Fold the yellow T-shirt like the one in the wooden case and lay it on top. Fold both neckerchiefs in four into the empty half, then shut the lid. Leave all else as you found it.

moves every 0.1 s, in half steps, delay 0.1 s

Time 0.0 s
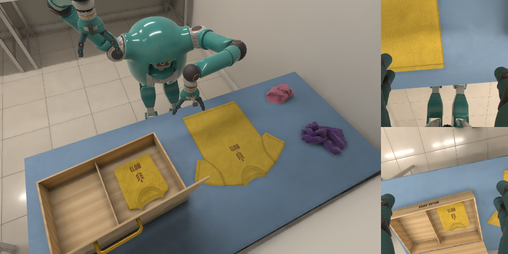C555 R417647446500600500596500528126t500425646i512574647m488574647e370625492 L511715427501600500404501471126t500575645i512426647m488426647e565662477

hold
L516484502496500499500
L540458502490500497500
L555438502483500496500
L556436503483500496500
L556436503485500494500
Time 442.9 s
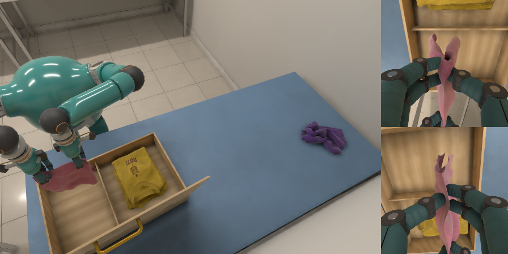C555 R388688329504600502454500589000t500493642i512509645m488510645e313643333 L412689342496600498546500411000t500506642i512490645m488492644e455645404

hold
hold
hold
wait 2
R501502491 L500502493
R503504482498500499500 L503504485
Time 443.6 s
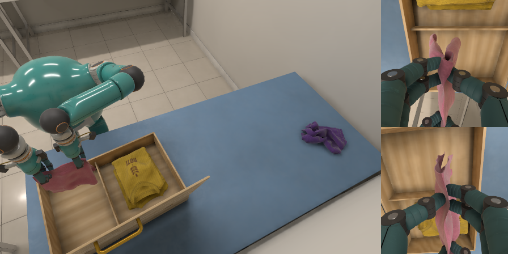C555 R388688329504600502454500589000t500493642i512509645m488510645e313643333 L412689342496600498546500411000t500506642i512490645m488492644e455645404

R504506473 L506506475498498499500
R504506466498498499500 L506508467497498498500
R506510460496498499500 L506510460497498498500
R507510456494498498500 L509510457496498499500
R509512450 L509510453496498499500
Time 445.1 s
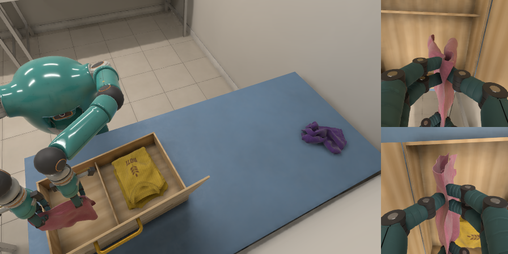C555 R394695296508600494450509586000t500493642i512508645m488510645e323653330 L418697310501599490550491414000t500506642i512490645m488492644e436654386

R501500496498500499500 L502500497
R498500499
hold
hold
hold
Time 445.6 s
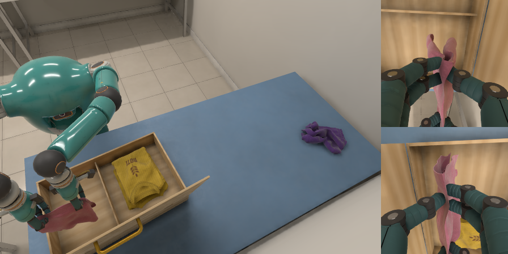C555 R394695295509599493450510586000t500493642i512508645m488510645e323653329 L418697309501599490550491414000t500506642i512490645m488492644e435655386

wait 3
R500502497 L503500500497500500500
R503504495498500499500 L505504496496498499500
R506506492495500497500 L509508491497498498500
R507508490494500498500 L510508490495500497500
R507512487494502498500 L511510488493500495500
R509514487493500495500 L514512488492500497500
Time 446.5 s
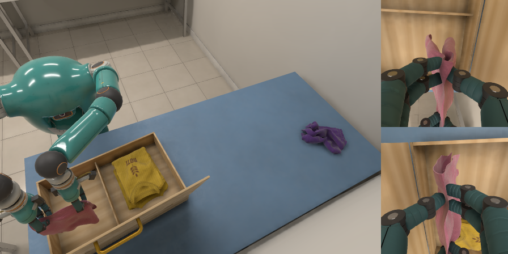C555 R396697293510599490451513586000t500493642i512508645m488510645e323654329 L419699307503599486550486414000t500506642i512490645m488492644e437655386

R512514484492500494500 L515516486492498497500
R513516482492500494500 L516516484492498494500
R514518480491500496500 L517518483492498494500
R514520480489500495500 L518518481491500496500
R517520480490502493500 L520520480489500495500
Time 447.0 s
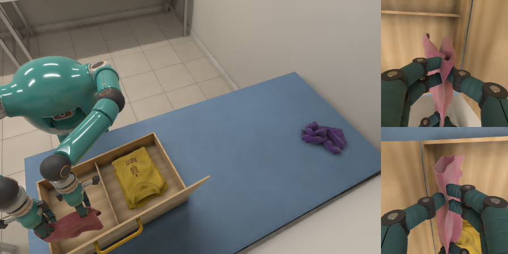C555 R400702288514597483452522585000t500493642i512508645m488510645e324656328 L423703302507597479550478416000t500506642i512490645m488492644e439657386

R516522477490502493500 L520522480489498495500
R512528484492500497500 L516528484493498495500
R507534490494500498500e498508496 L510534490495500497500
R502538494e495506497 L505538496m500518491
R498540499 L503540500
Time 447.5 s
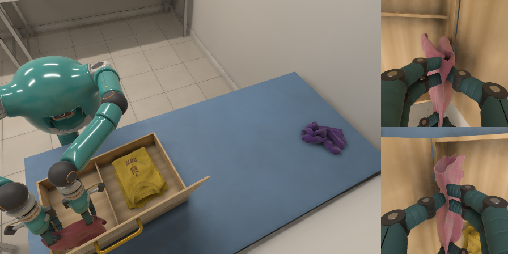C555 R403709284518595476453530583000t500493642i512508645m488510645e324659327 L426711298511595472549471418000t500506642i512490645m488492644e441661386

R499542502 L502540501
R497540505501500498500 L499538504
R490534515 L494534515
R485526524 L490526525
R483522527 L486522530
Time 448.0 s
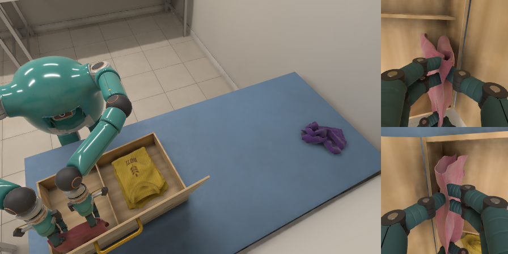C555 R402719286518595476453530583000t500493642i512508645m488510645e320662325 L425721299511595472549470418000t500506642i512490645m488492644e445664387

R483522527 L485520528
R481522526 L486520527e515490513
R483520527 L487518528
R484516526 L487514525
R485514524 L488514523
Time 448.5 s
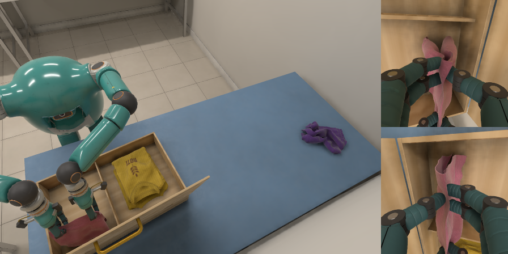C555 R398724293518595476453530583000t500493642i512508645m488510645e314661324 L421726307511595472549470418000t500506642i512490645m488492644e449662390

R486514520 L489514522
R489514519 L490512520
R490510517 L492510519
R491508513 L494508515
R493506510 L495506511
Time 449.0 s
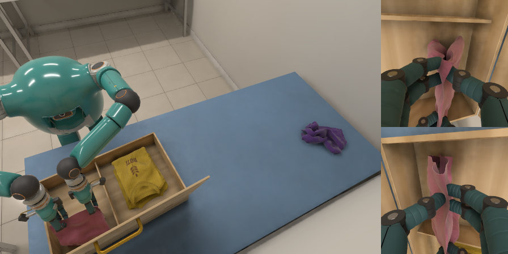C555 R395727298518595476454530583000t500493642i512508645m488510645e311661324 L418729312510595472549470418000t500506642i512490645m488492644e451662391

R494506508 L496506509
R495504507
hold
hold
hold
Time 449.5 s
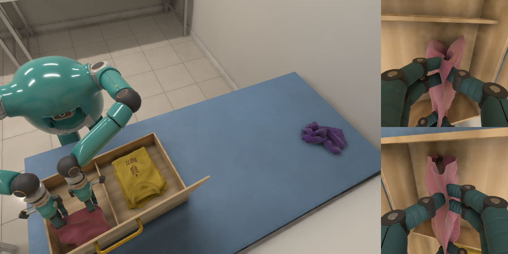C555 R394729300518595476454530583000t500493642i512508645m488510645e310661324 L418730313511595472549470418000t500506642i512490645m488492644e451662391

hold
hold
R496502502 L499502504
R497506505 L497504508
R494508508 L495508511
R492510511 L493510513
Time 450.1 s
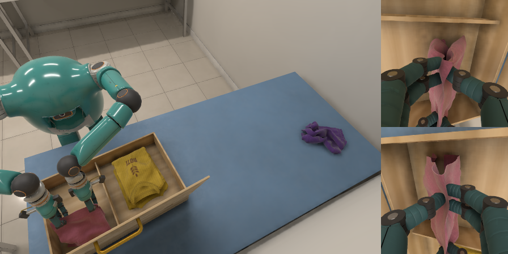C555 R394729300518595476454530583000t500493642i512508645m488510645e310662324 L417731314511595472549470418000t500506642i512490645m488492644e452662392

R491512513 L492512514
R490512515498500499500 L491514516498500499500
R489514519 L492516519
R488516521 L490516520498498499500
R487520522498500499500 L489518522
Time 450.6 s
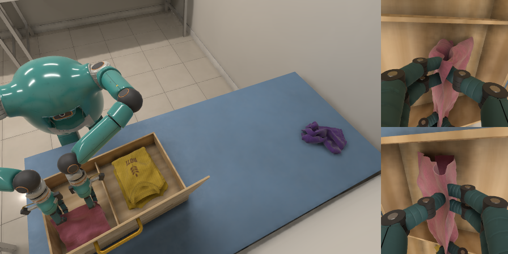C555 R391733305519595475454531583000t500493642i512508645m488510645e307662323 L415735318511595471549469418000t500506642i512490645m488492644e453662393

R487520522 L488520523498500499500
R485520524 L487520525
R484522526 L487520525
R484524526498500499500e492496501 L486522527498500499500
R484522526e492496501 L484524526
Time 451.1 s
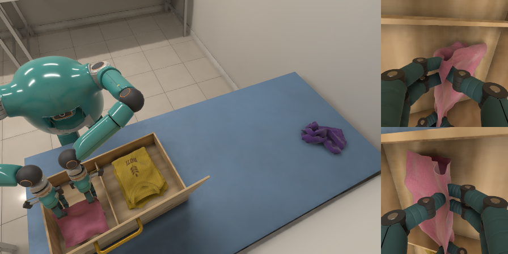C555 R388738311519595474454532583000t500493642i512508645m488510645e304663323 L411740324512595470549468419000t500506642i512490645m488492644e454662393

R484520526 L487524525
R484522526 L487524525
R485522524498500499500 L488520523498500499500
R485522524 L485520524e495500497
R487520522 L487520522e493500495
